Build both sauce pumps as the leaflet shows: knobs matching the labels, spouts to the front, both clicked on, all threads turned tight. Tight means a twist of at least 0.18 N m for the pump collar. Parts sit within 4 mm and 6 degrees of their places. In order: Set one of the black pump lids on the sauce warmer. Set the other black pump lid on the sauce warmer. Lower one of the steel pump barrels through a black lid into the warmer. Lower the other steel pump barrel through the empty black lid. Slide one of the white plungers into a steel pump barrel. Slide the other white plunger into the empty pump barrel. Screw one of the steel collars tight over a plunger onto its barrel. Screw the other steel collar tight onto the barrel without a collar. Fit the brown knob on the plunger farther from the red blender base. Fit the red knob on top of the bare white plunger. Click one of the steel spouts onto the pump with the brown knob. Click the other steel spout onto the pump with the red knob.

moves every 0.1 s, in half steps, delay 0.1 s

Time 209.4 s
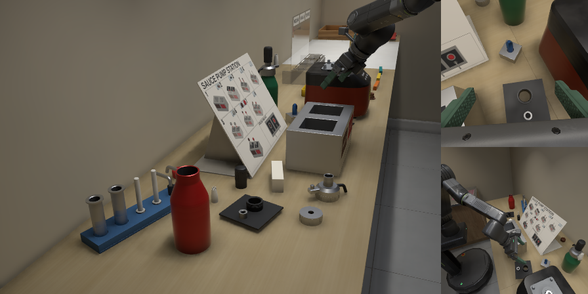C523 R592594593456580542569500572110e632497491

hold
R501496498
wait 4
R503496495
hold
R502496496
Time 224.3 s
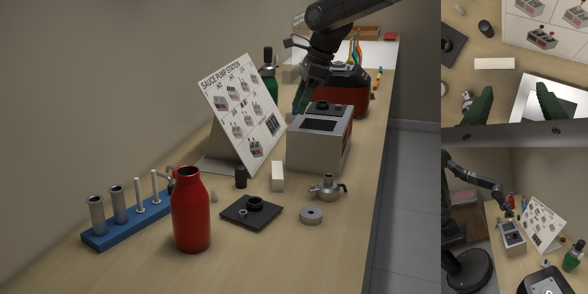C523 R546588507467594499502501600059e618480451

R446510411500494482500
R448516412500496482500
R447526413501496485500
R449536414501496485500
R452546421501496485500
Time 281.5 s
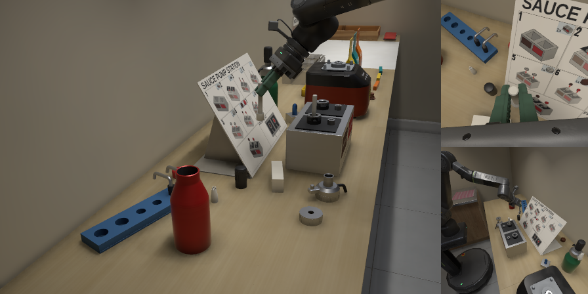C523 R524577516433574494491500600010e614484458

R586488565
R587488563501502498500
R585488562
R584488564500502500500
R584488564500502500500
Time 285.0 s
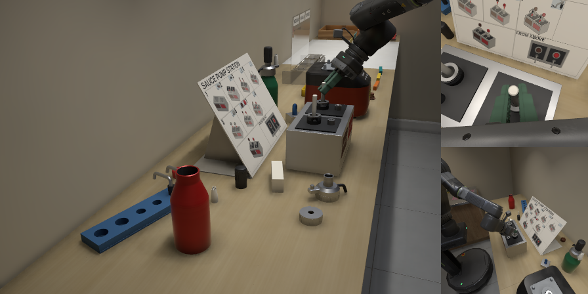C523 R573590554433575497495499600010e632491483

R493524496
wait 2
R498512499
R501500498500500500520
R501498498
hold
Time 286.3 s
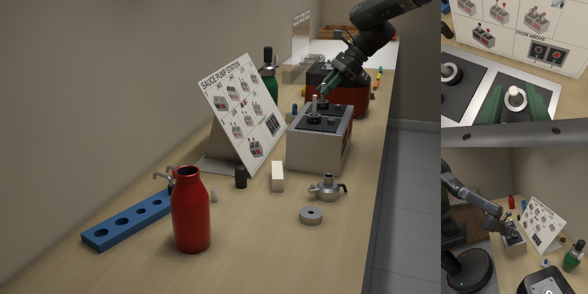C523 R573590554433575497495499600030e632490482

R502482496e500484500
R501464498e499468502
R501450498e500456500
R501444498e501454498
R502448496e501456498
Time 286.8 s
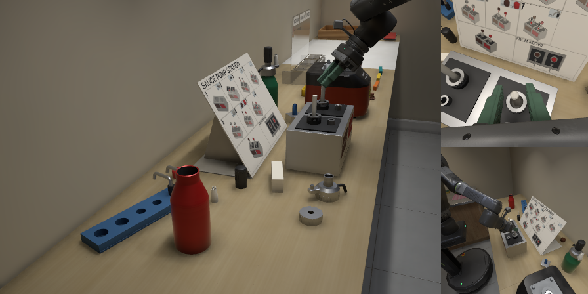C523 R573580554433575497495499600030e632482481

R502456496e499460502
R502460496e499460502
R501462498e498462504
R501472498e496466507
hold
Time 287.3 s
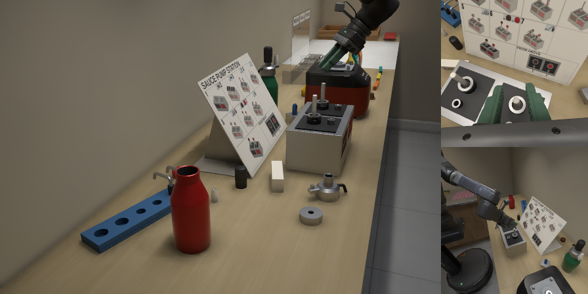C523 R573570554433575497495499600030e632471482

hold
hold
hold
hold
R487496485499494497504
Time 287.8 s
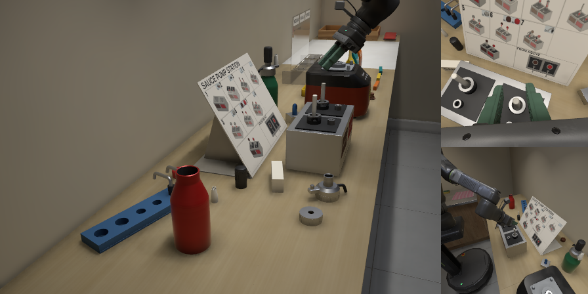C523 R573570554433575497495499600030e632471482

R471492472500488496512
R449490455502480492500
R434488440503474490514
R422486432502470487500
R420484431502468487506
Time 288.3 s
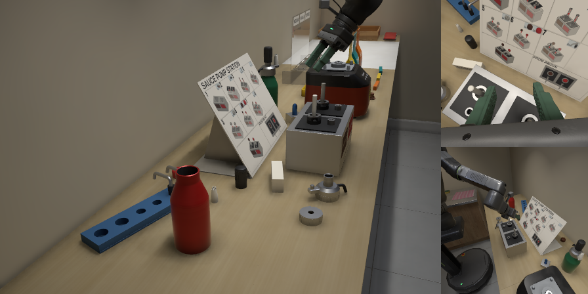C523 R561568544440579487478499598050e626470479

R419484429504466487500
R419484429506466487506
R419484429505468489500
R420484431505468489504
R420484431507466490500
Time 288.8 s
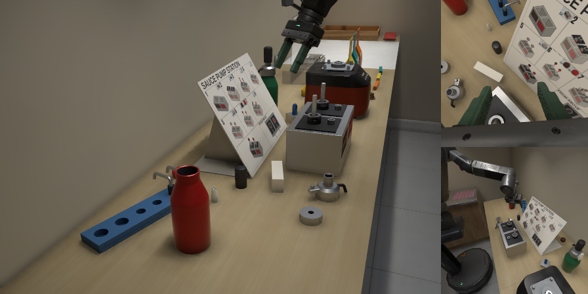C523 R539565526456586475450500587066e613472472

R420484431507466490503
R420484431507468490500
R420484431509468491500
R420486431509468491500
R421484434509468491503
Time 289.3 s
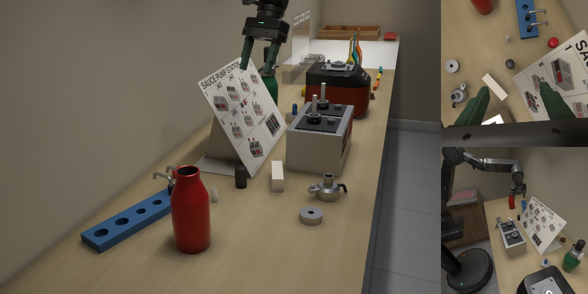C523 R517561508473591470426500567069e599477465

R424484438510470494500
R432486444509472495500
R448490456506478496500
R465492472505486498500
R485494486503492499500
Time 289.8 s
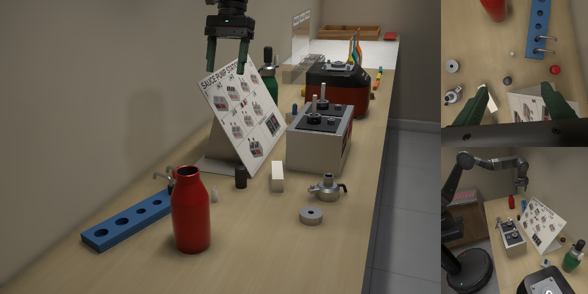C523 R499558494486595472412500547072e584487458

hold
hold
hold
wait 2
R504498500
hold
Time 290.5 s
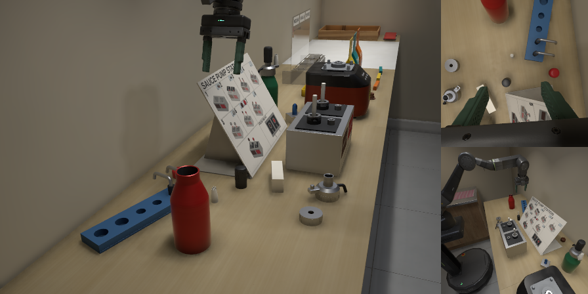C523 R498558493486595472411500545072e582488457

hold
R501500498
hold
B500498500
B502493500
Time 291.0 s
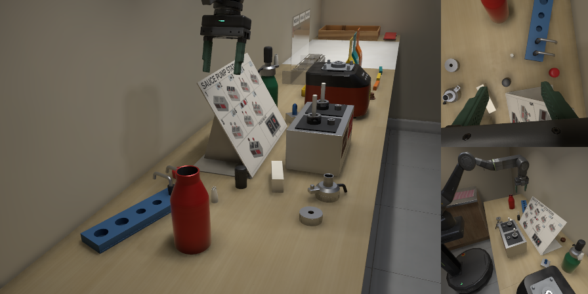C523 R498558493486595472411500545072e583488457

B504486500
B506478500
R503498504 B507470500
B509463500
B511457500
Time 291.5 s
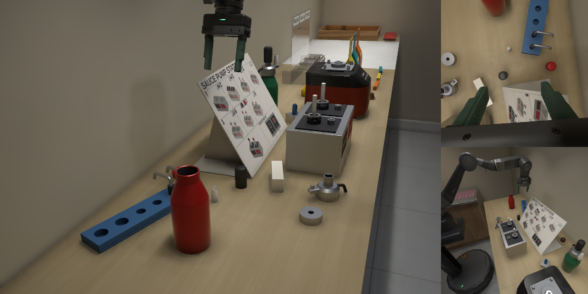C523 R499558502487595473411500545072e584488466

B512451500
B513446500
B515441500
B516437500
B517434500
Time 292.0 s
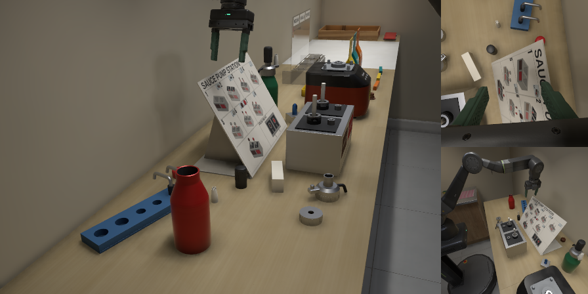C523 R503557533486595473411500545072e588488501

B517431499
B517430499
B517429500
B518429500
B518430500
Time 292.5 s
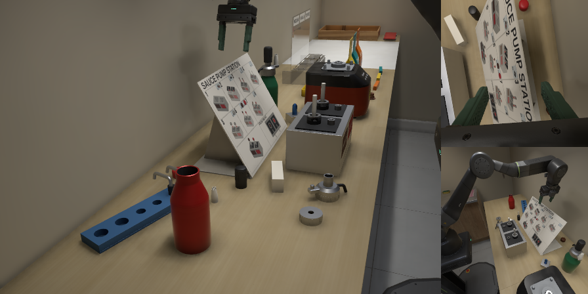C523 R507558567486595472411500545072e592488531

B517433500
B516435500
B515438500
B514443500
B513448500
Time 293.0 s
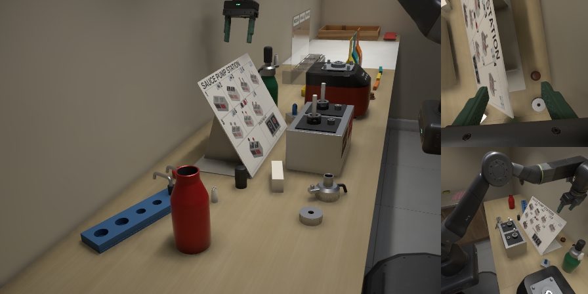C523 R512558607486595472411500545072e597488574

B512453500
B510459500
B509466500
B507474500
B505481500
